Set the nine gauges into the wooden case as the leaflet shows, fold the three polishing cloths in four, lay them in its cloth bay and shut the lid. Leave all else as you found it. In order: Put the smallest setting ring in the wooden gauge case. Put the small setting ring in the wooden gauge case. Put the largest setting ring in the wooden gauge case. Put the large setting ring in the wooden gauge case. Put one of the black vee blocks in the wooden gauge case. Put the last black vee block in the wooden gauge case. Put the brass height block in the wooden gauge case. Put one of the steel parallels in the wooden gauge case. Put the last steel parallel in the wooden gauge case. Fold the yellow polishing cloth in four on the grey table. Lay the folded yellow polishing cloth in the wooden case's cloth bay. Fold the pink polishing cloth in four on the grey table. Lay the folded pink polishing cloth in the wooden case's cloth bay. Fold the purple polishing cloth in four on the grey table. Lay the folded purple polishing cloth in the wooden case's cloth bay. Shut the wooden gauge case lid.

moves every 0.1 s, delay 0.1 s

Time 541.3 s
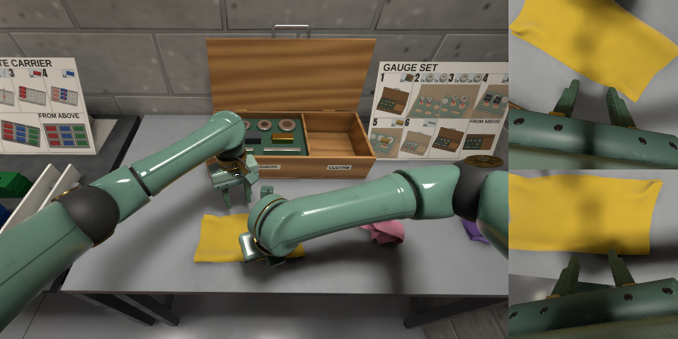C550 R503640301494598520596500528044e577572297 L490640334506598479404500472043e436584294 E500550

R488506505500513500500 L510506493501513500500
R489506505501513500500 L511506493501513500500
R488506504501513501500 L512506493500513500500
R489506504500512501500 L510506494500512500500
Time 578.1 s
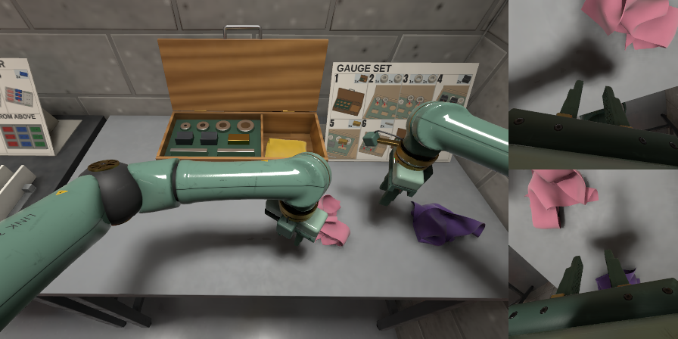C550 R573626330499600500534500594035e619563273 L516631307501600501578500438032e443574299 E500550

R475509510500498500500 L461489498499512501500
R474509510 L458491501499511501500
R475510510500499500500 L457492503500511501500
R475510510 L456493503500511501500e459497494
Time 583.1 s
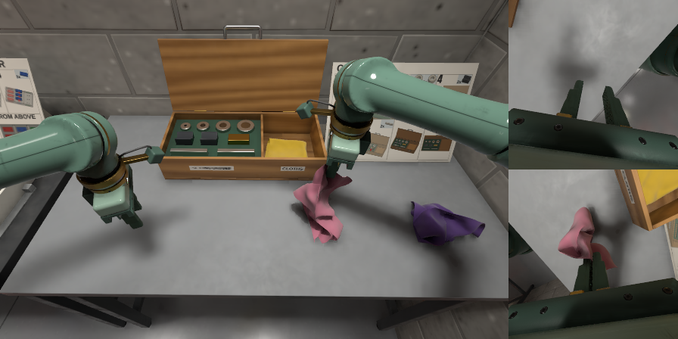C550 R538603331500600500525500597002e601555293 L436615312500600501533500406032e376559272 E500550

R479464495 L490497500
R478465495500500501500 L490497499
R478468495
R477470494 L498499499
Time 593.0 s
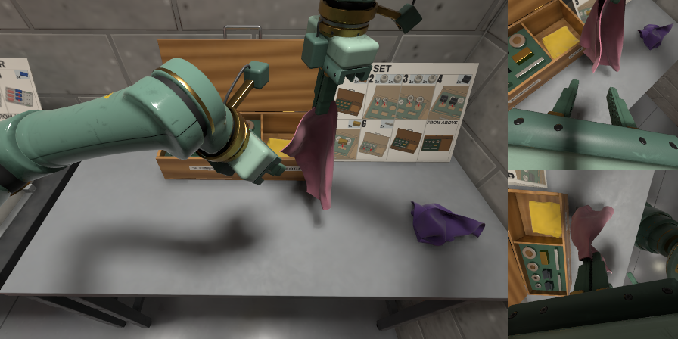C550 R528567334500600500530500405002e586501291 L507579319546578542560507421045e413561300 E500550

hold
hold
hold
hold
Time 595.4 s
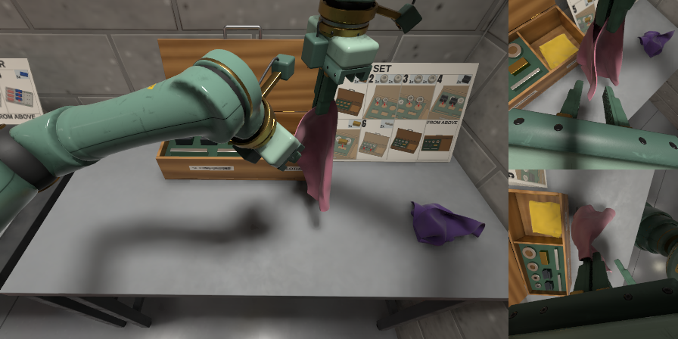C550 R528567334500600500530500405002e586501291 L515581326546578543560508421032e421561302 E500550

L500500499500500500468
hold
hold
hold
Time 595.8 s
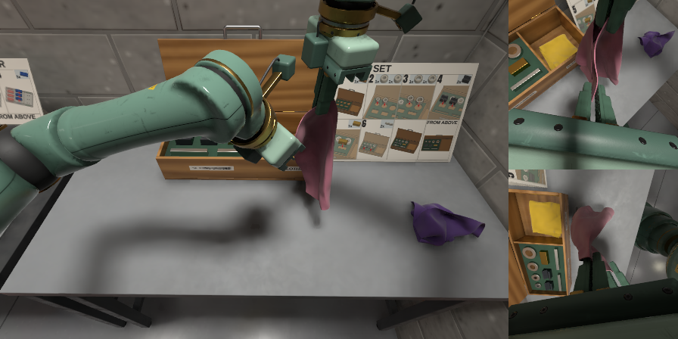C550 R528567334500600500530500405002e586501291 L515581326546578542560508421002e421562302 E500550

hold
hold
hold
hold
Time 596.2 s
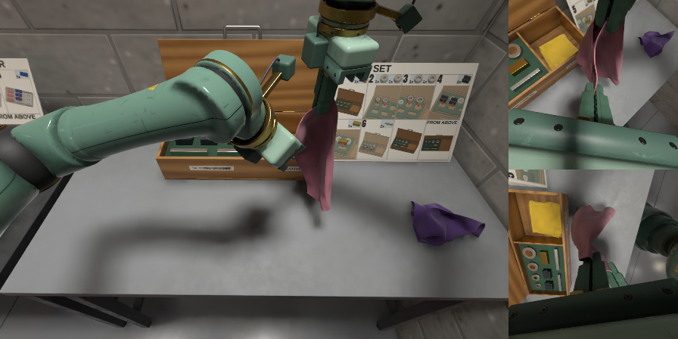C550 R528567334500600500530500405002e586501291 L515581326546578542560508421002e421562302 E500550

hold
hold
hold
hold
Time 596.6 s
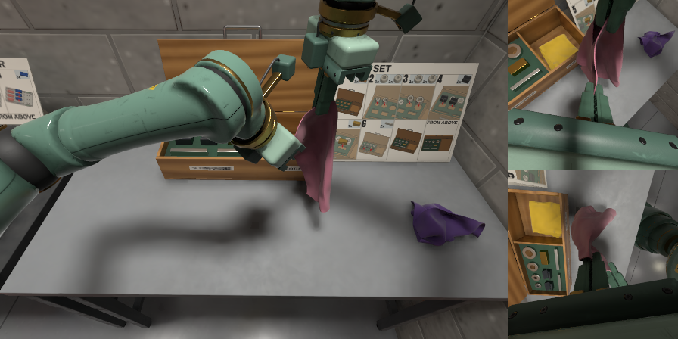C550 R528567334500600500530500405002e586501291 L515581326546578542560508421002e421562302 E500550

hold
hold
hold
hold
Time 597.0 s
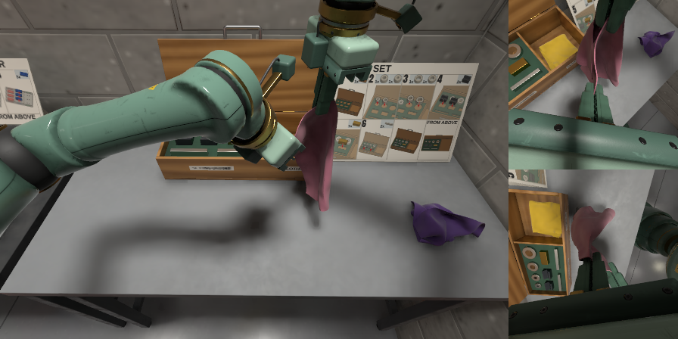C550 R528567334500600500530500405002e586501291 L515581326546578542560508421002e421562302 E500550

hold
hold
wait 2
R500499499500500500530
hold
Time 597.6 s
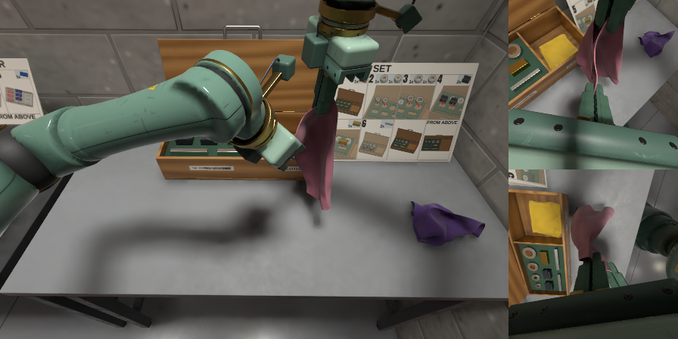C550 R528567334500600500530500405002e586501291 L515581326546578542560508421002e421562302 E500550

hold
hold
R501498500500498500500
R506494501501492500500 L498497500
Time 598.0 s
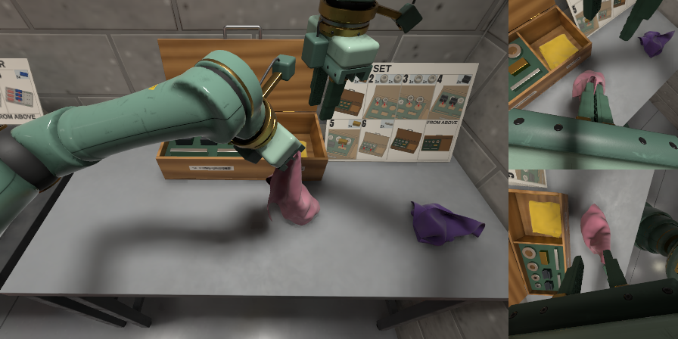C550 R528567334500600500530500405032e586501291 L515581326546578542560508421002e421562302 E500550

R510490501501486500500 L496496500500501501500
R512488501500482500500 L493494499499504503500
R512488501500482500500 L489492499497507506500
R511490501500482500500 L486490500496508507500
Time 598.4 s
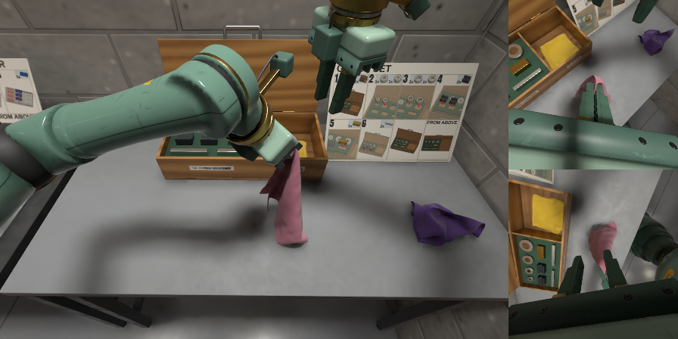C550 R532563335500600500549500413032e590502290 L513579326546579540557508418002e419558303 E500550

R511493500500482500500 L484489501496509508500
R509496499500483500500 L485489500496509508500
R508499498500482499500 L484488500496508508500
R506502498501482499500 L484489500496508507500
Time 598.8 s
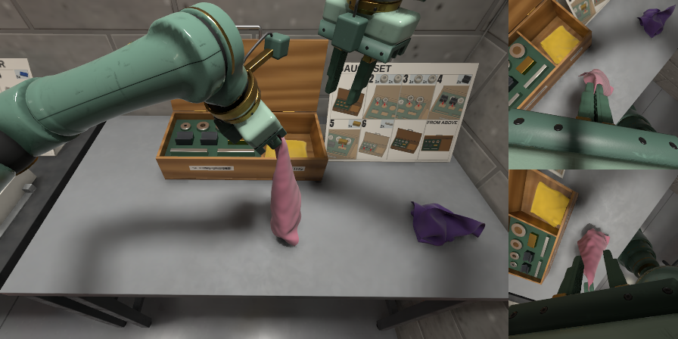C550 R536560335499600500570500428032e593504289 L507575327541586530545509411002e416551303 E500550

R505503498501481500500 L484489500496509507500
R505503498500482500500 L484489500496509508500
R506504497500482500500 L484488500496508508500
R506504497500481500500 L484488500496508508500e497486500
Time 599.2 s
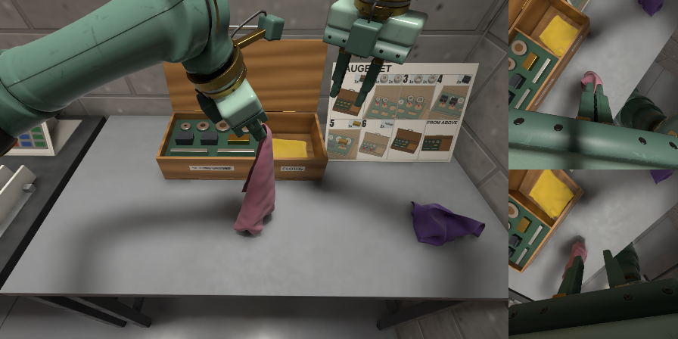C550 R538562334500600500586500450032e596508289 L500570327534592520533509406002e414544303 E500550

R505504497500481500500 L484489500496508508500
R505503498500482499500 L484489501496509508500
R505504497500482499500 L485489501496508507500
R506504497500481500500 L485489501497507507500
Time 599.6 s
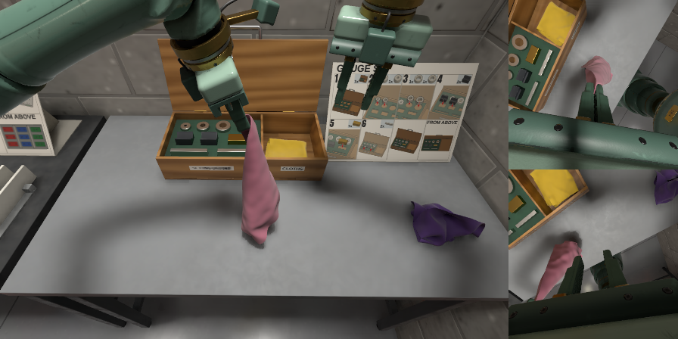C550 R540563333500600500597500475032e599511289 L494565327526596511521506402002e413538303 E500550

R506504497500482500500 L486490501498506507500
R505503498501482500500 L486490501498505508500
R505504498501482500500 L486490501498505508500
R505504497500481500500 L486490501498505507500
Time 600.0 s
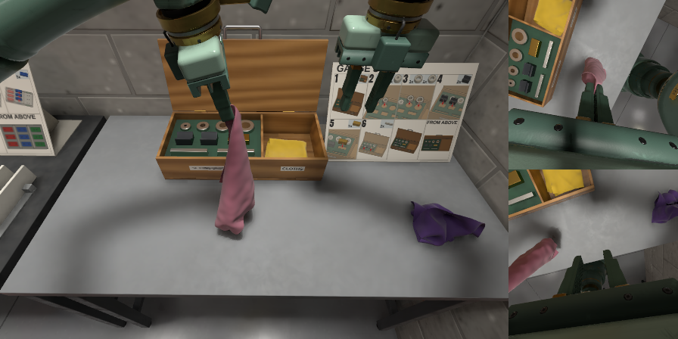C550 R542565332500600500600500502032e602515289 L488561328517598506512504401002e413531303 E500550

R505504497500481500500 L486490501498505507500
R505504497500482500500 L486490501498505507500
R503504497501482500500 L486490501498506507500
R501505498503483503500 L487490502498506507500
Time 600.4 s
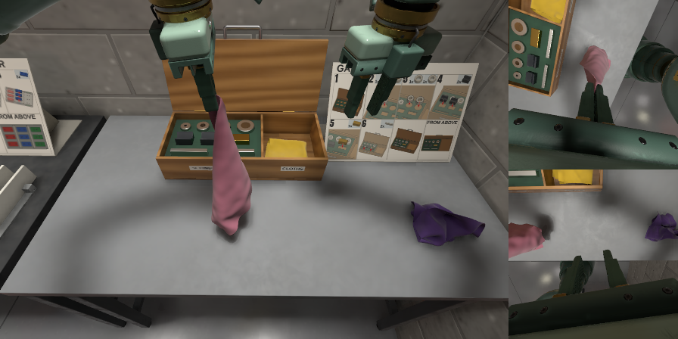C550 R545567331499600500596501528032e604519289 L482557328507600502504502400002e413525302 E500550

R499506499505484506500e512520497 L488491501498504507500
R497506498505485507500 L494495500499502504500
R496506498505484507500
R495506498506484507500
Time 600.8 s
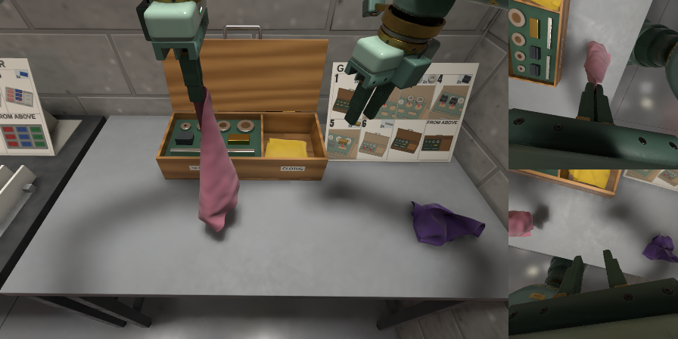C550 R543569331491599505586505551032e609527287 L478555329500600500499500400002e414521301 E500550

R496507498506484507500
R496506498505484507500
R496506498505484507500
R495506498506484507500
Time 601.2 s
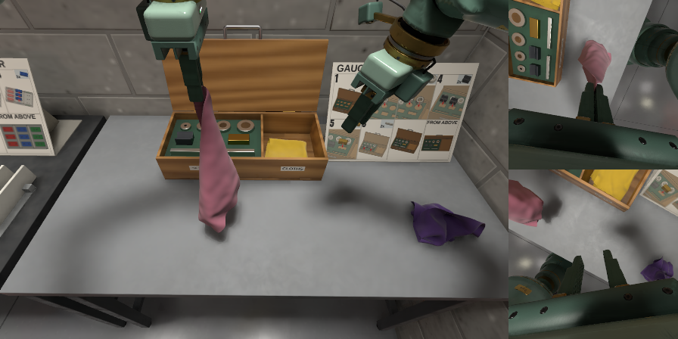C550 R541573330477597509569509572032e613534285 L478555329500600500499500400002e414521301 E500550

R495507497506484508500
R496506497505484508500
R496506497505484507500
R496506497505484507500
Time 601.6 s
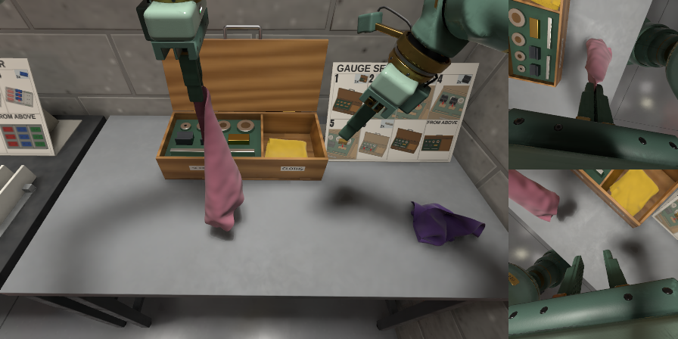C550 R539575329465593510549509587032e616541282 L478555329500600500499500400002e414521301 E500550

R495506497505484507500
R495506497506484507500
R496506497506484507500
R496506496505484508500
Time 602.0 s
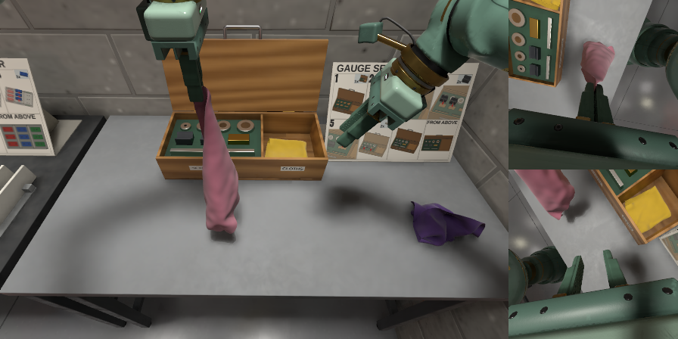C550 R538578328455589507529507595032e618547279 L478555329500600500499500400002e414521301 E500550

R496506496505484508500
R496506496506484507500
R496505497505486506500
R498503498503492504500
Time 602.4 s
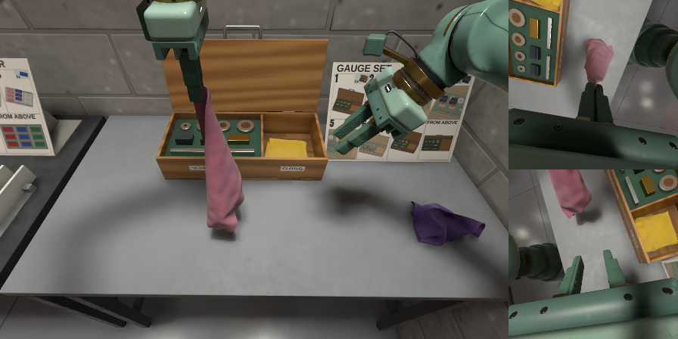C550 R536580327444583502506501600032e619552278 L478555329500600500499500400002e414521301 E500550

hold
R500499499500500500500
hold
hold
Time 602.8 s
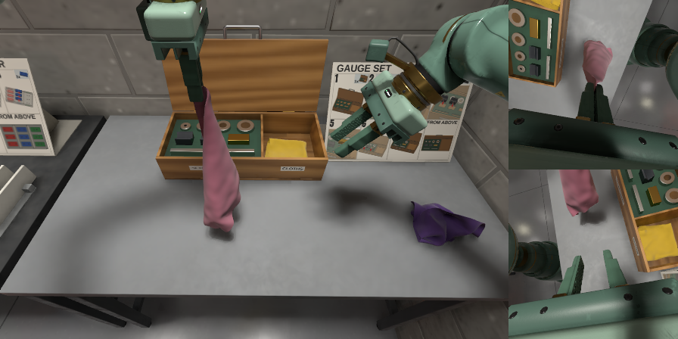C550 R536581326442582501501500600032e619553277 L478555329500600500499500400002e414521301 E500550

hold
hold
hold
hold
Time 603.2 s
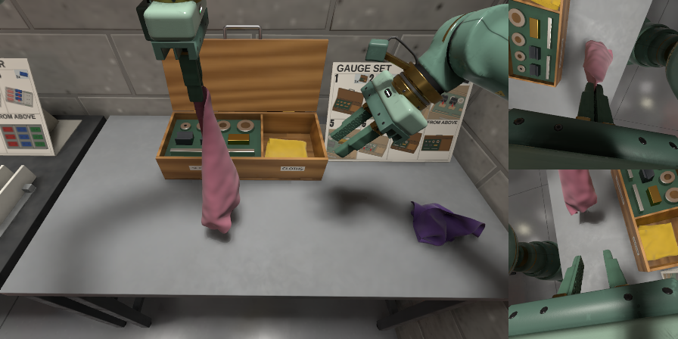C550 R536581326442582501501500600032e619553277 L478555329500600500499500400002e414521301 E500550

hold
hold
hold
hold
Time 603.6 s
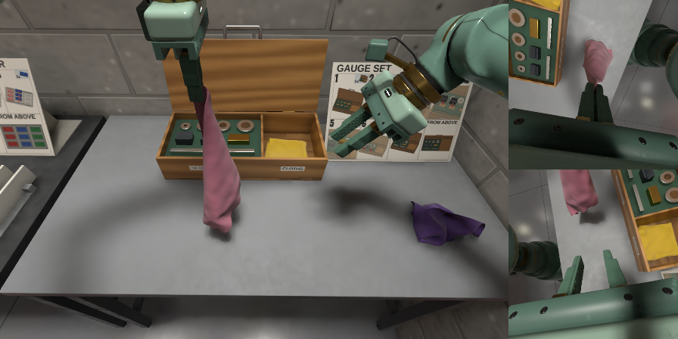C550 R536581326442582501501500600032e619553277 L478555329500600500499500400002e414521301 E500550

hold
hold
hold
hold
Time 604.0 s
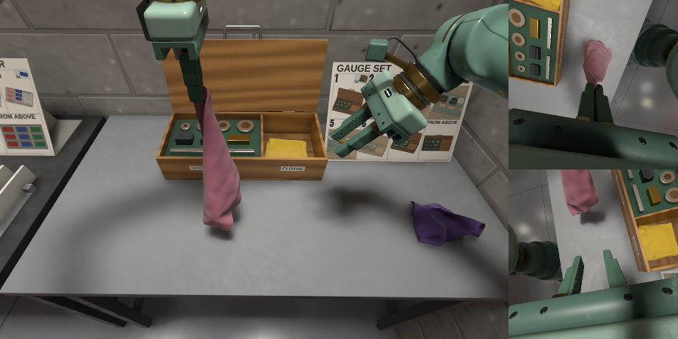C550 R536581326443582501501500600032e619553277 L478555329500600500499500400002e414521301 E500550

hold
hold
hold
hold
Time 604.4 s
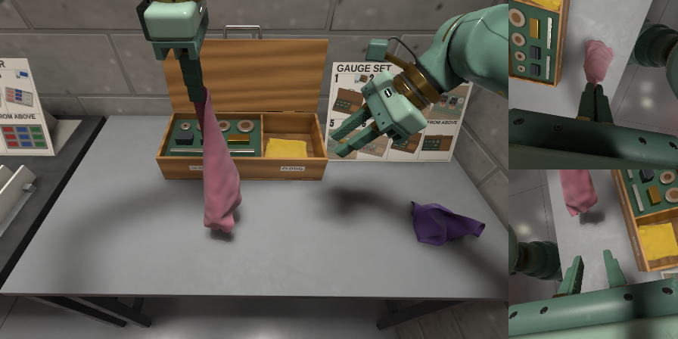C550 R536581326443582501501500600032e619553277 L478555329500600500499500400002e414521301 E500550

hold
hold
L499499500500502501500
L498500500503507503500
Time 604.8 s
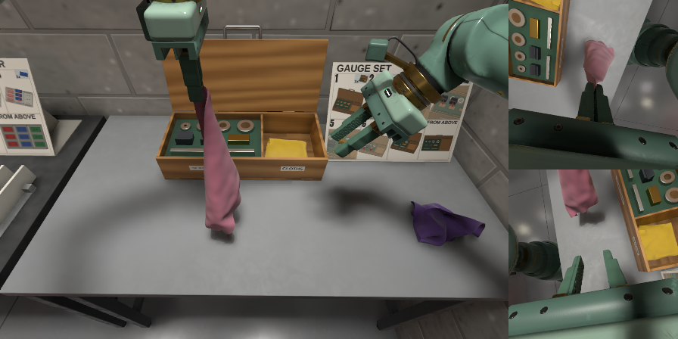C550 R536581326443582501501500600032e619553277 L478555329500600500498500400002e414521301 E500550

L498500500505512506500
L498500500506514507500e503493499
L497500500506515508500
L497500500506516507500
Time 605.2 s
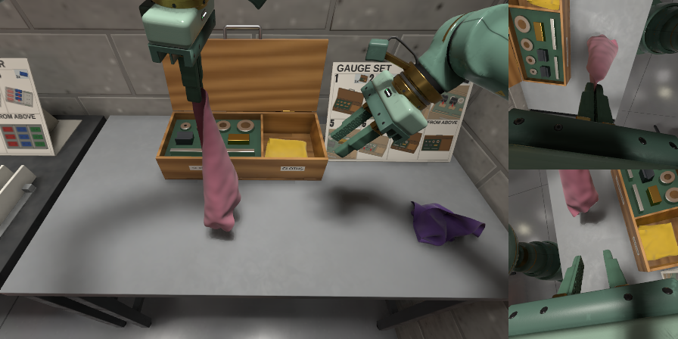C550 R536581326442582501501500600032e619553277 L477555329491599509479507402002e415519301 E500550

L497500501506515507500e502494499
L498500501507515507500
L498500500507515508500e501493498
L498500500506515508500e500494498
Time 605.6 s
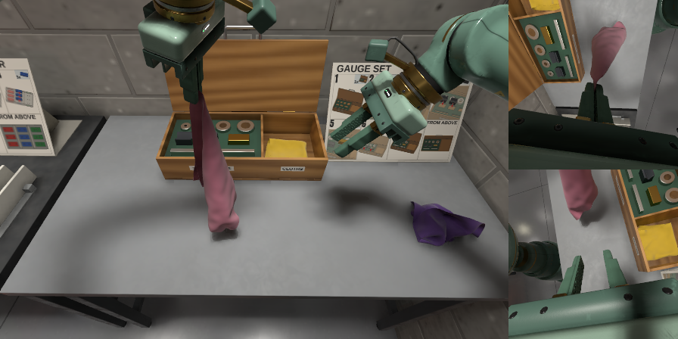C550 R536581326443582501501500600032e619553277 L476555330484596521457513410002e416517301 E500550

L498499501506515507500
L498499501506516507500
L498500501507515507500
L498500501507515507500e497500499
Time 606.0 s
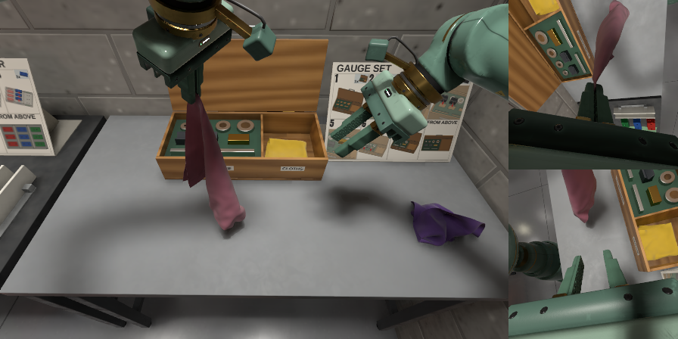C550 R536581326443582501501500600032e619553277 L475555330480592534437515423002e415517301 E500550

L499500501506515508500
L499499500506515508500
L499499500506515507500
L499499501506515507500
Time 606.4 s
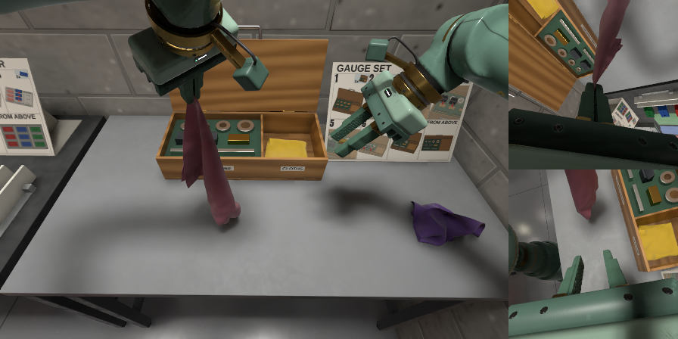C550 R536581326442582501501500600032e619553277 L475555331479585548419513442002e414518300 E500550

L499500501506515508500
L499500501507515508500
L500499500507516507500e495505499
L500499500506516507500
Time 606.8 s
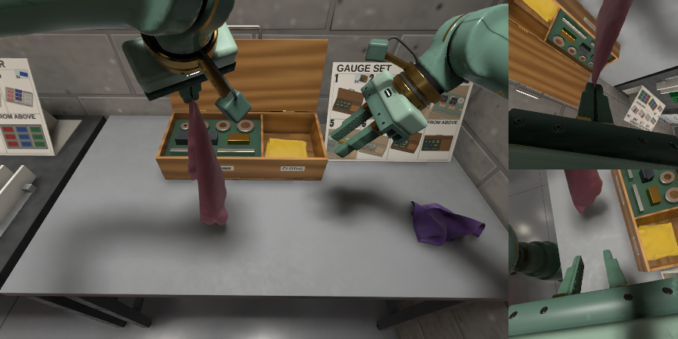C550 R536581326442582501501500600032e619553277 L474555331482579559409509460002e412521301 E500550

L499499500506515507500
L500500500506515507500
L500499500506514507500
L500499500504509505500
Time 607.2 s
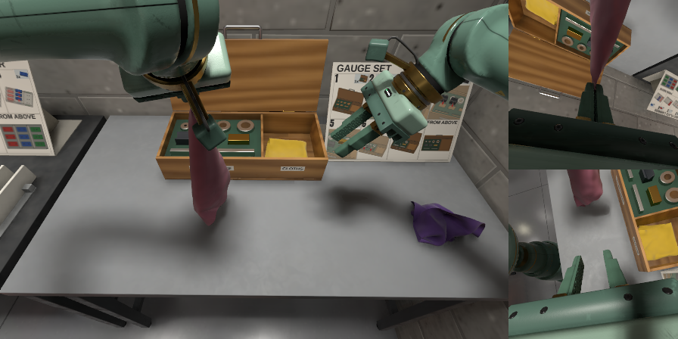C550 R536581326442582501501500600032e619553277 L474555332488572569402501481002e410527301 E500550

hold
hold
hold
hold
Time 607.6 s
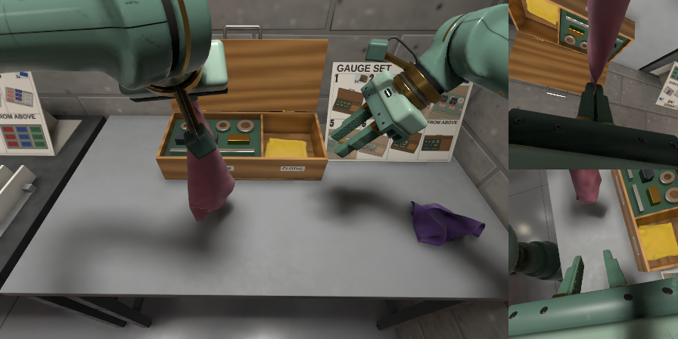C550 R536581326442582501501500600032e619553277 L474555332488570570401500483002e409527301 E500550

hold
L500500500
hold
L500500499500501500500
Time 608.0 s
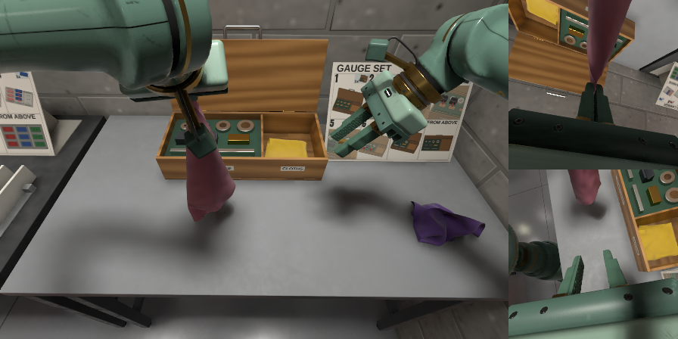C550 R536581326443582501501500600032e619553277 L474555332488571570401500483002e409528301 E500550

L500500499
hold
hold
hold
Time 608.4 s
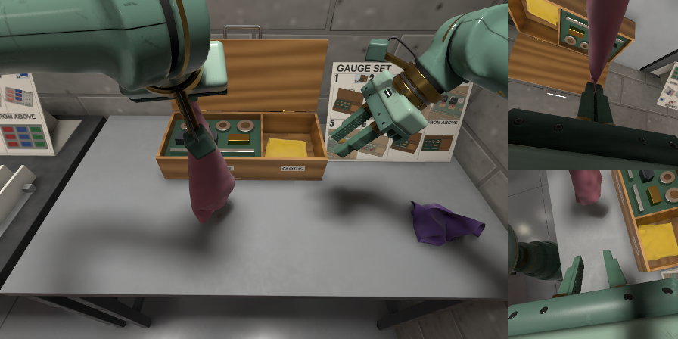C550 R536581326443582501501500600032e619553277 L474555332489571570401500484002e409528301 E500550

hold
hold
hold
hold
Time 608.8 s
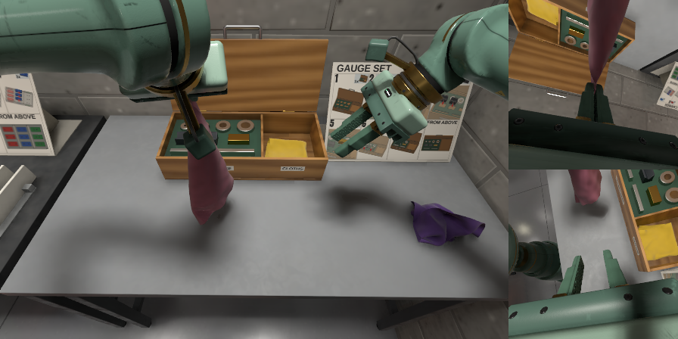C550 R536581326443582501501500600032e619553277 L474555332489571570401500484002e409528301 E500550

hold
hold
hold
hold
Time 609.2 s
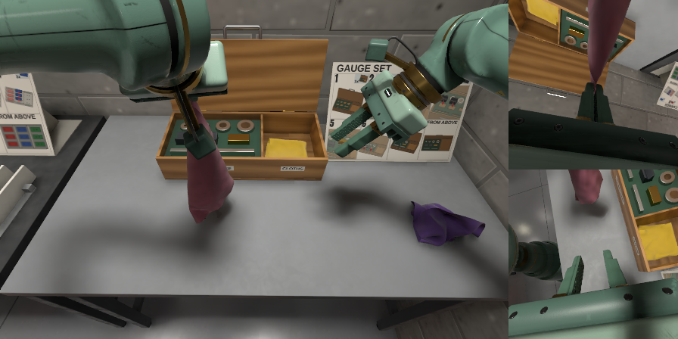C550 R536581326443582501501500600032e619553277 L474555332489571570401500484002e409528301 E500550

hold
hold
hold
hold
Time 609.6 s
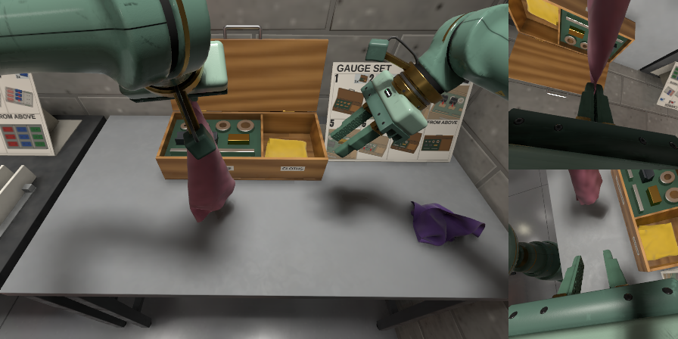C550 R536581326443582501501500600032e619553277 L474555332489571570401500484002e409528301 E500550

hold
hold
hold
hold
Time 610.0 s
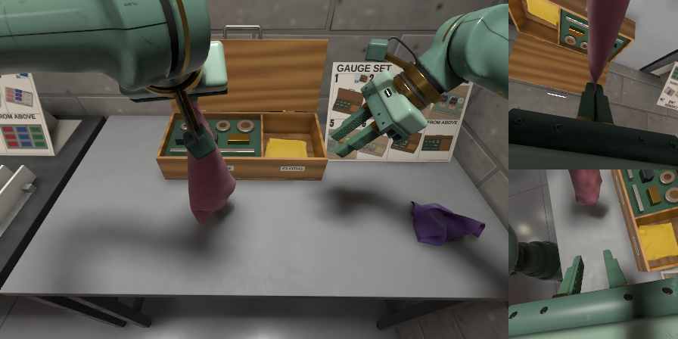C550 R536581326443582501501500600032e619553277 L474555332489571570401500484002e409528301 E500550

hold
hold
hold
hold
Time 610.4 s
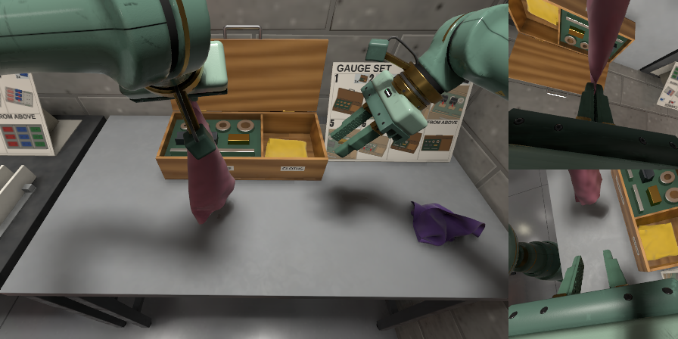C550 R536581326443582501501500600032e619553277 L474555332489571570401500484002e409528301 E500550

hold
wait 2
R497503499500500503508 L501499498498507501500
R495507498500500505500 L502499497496515501500
R494509498500500506500 L502500497495519501500
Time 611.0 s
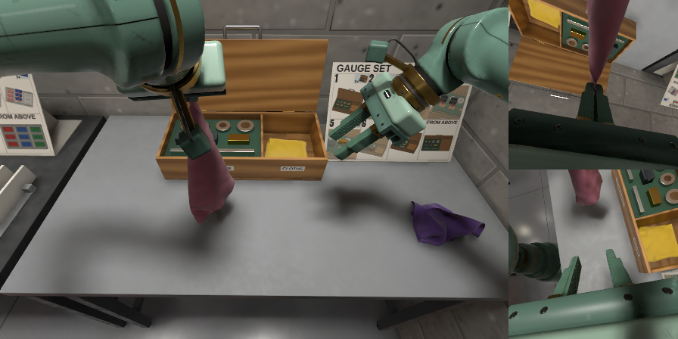C550 R535582326440580500501500600040e619554277 L475555331495573569400499494002e407532301 E500550

R493508498500500506500 L501500498495519502500
R494508498500500506500 L502500497496519502500
R494508498501500506500 L502500497496519502500
R494508498501500507500 L502500496495519502500
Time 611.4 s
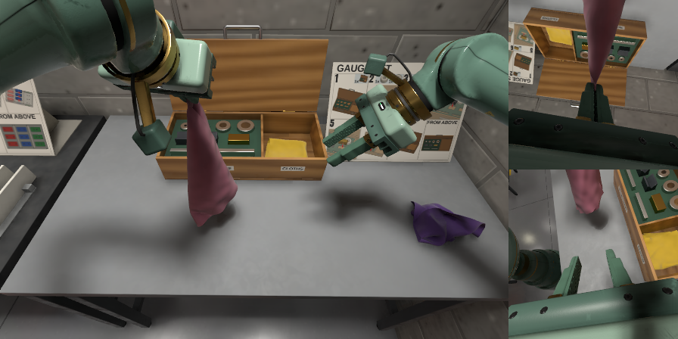C550 R532586325433574501501500600040e620558275 L476555330511577563402497521002e404543299 E500550

R494508498500500507500 L502499496495519502500
R494508498500500506500 L502499496495519501500
R494508498500500506500 L501500496495519501500
R494508498500500506500 L501500496495518502500
